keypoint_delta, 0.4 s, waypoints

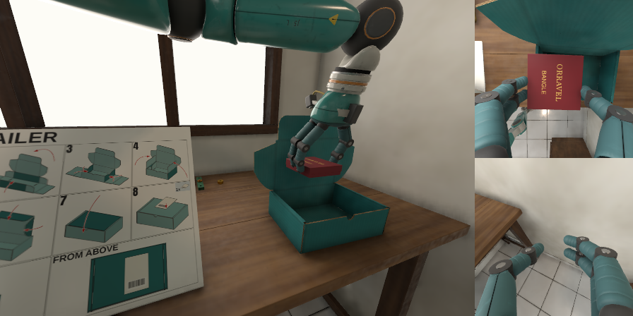R 544 106 38, 56 63 54, 71 -1 -71, 30, tips 0 -24 145, 12 23 147, -12 23 147. L 177 94 342, -9 96 27, 96 1 27, 78, tips 0 49 146, 12 -47 147, -12 -46 147. Base. Head 46 14. Camera 283, 0 24 97, 100 0 0

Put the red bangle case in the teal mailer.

R500500500500500500500500500t500500500i500500500m500500500 L590574548489500494516501507t500486500i500511500m500512500 B500500500 E499500
